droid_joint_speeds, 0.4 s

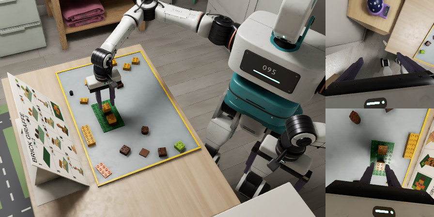R joints 102 79 -112 87 -87 80 -54, 422 -522 69, 0 0 -100, 88 -48 0, 42. L joints 113 36 -91 89 -72 103 -125, 475 180 285, 0 0 -100, 0 -100 0, 128. Torso joints 327. Base. Camera 1082 163 1193, -54 -33 -77, -58 81 6

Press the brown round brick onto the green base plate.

[0.02, -0.04, 0.11, 0.58, -0.07, 0.12, 1.14, 0.67, 0.00, 0.00, 0.00, 0.00, 0.00, 0.00, 0.00, 0.00, 0.000, 0.000, 0.000, 0.000]
